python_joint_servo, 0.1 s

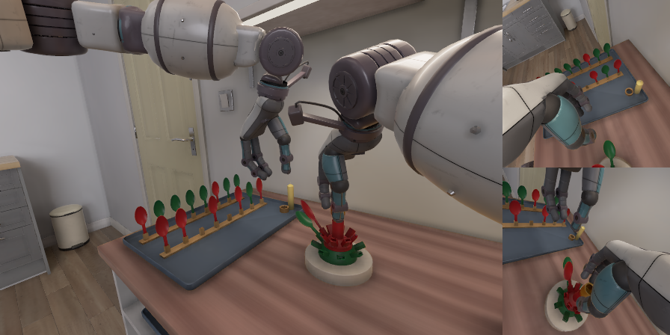R joints 93 26 -60 99 52 -77 27, 782 53 130, 0 0 -100, 81 58 0, 39, tips 21 28 153, 33 87 155, 9 88 154. L joints 139 37 -114 94 91 -94 154, 790 207 186, 13 -25 -96, 14 -95 27, 37, tips 21 -29 153, 34 -87 154, 9 -87 154. Torso joints 413. Base. Camera 348 -147 323, 70 68 -23, 68 -73 -7
right.servo_j([1.621, 0.453, -1.048, 1.736, 0.904, -1.338, 0.466])
right.gripper.move(0.039)
right.move_thumb(0.021, 0.028, 0.153)
right.move_index(0.033, 0.087, 0.155)
right.move_middle(0.009, 0.088, 0.154)
left.servo_j([2.419, 0.637, -1.986, 1.632, 1.589, -1.644, 2.686])
left.gripper.move(0.037)
left.move_thumb(0.021, -0.029, 0.153)
left.move_index(0.034, -0.087, 0.154)
left.move_middle(0.009, -0.087, 0.154)
torso.move(0.413)
base.move(0.000, 0.000, 0.000)

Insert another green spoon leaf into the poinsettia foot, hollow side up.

right.servo_j([1.632, 0.462, -1.041, 1.684, 1.066, -1.272, 0.197])
right.move_index(0.033, 0.086, 0.155)
left.servo_j([2.429, 0.646, -2.030, 1.537, 1.538, -1.676, 2.530])
